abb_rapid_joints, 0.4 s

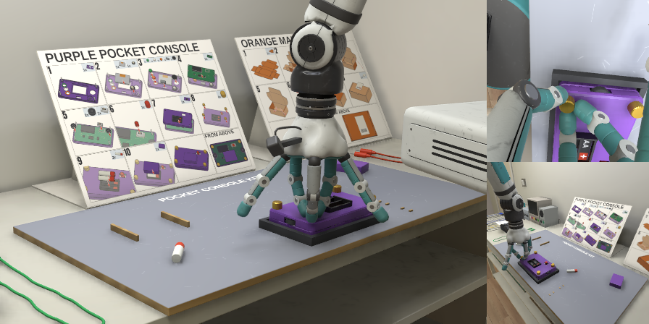R joints -41 22 135 0 23 73, 332 238 61, 0 0 -100, 85 -53 0, 12, tips 0 -14 146, 103 -33 137, 8 10 147, -8 11 147, -103 -33 137. Torso joints 709. Base. Camera -617 859 424, 86 -45 -25, -46 -89 2
MoveAbsJ [-41.2,21.7,135.3,-0.1,23.1,73.0], vmax, fine, tool0;
g_MoveTo 11.7;
Set_thumb [0.0,-14.0,146.3];
Set_index [102.9,-33.2,137.3];
Set_middle [8.4,10.4,146.8];
Set_ring [-8.4,11.4,146.7];
Set_little [-103.4,-33.4,137.4];
Set_torso [709.1];
Set_base [0.0,0.0,0.0];

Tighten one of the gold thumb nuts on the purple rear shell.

MoveAbsJ [-41.1,21.7,135.5,0.0,22.7,120.8], vmax, fine, tool0;
g_MoveTo 0.0;
Set_thumb [0.0,-11.4,145.2];
Set_index [102.5,-33.1,137.5];
Set_middle [5.0,7.7,145.2];
Set_ring [-6.4,7.7,144.7];
Set_little [-107.0,-34.4,134.3];
Set_base [0.2,-0.1,0.0];
